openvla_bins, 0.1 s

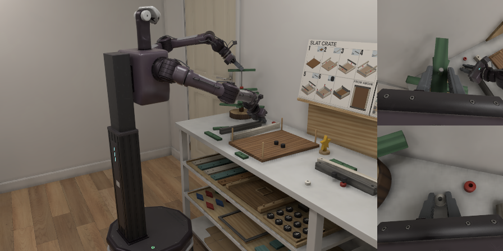R 460 -30 2173, 51 50 70, 73 18 -66, 21. L 337 -367 2240, 73 67 13, -12 31 -94, 29. Base. Camera 668, -4 -95 -30

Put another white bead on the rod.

128 128 128 128 128 128 1 129 144 133 128 128 128 0 128 128 128
